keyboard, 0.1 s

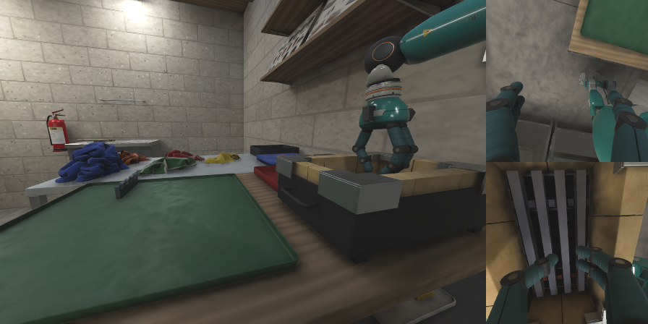R 306 85 357, 2 99 -10, 24 -11 -96, 27, tips 0 -23 145, 12 22 147, -12 21 147. L -414 -96 -74, 0 100 0, 90 0 44, 126, tips 0 75 145, 12 -74 147, -12 -74 147. Base. Head -26 12. Camera 207, 0 20 98, 100 0 0

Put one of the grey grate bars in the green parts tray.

R> f5 x6 thumb 0 1 -1 index 0 0 -1 middle 0 0 -1
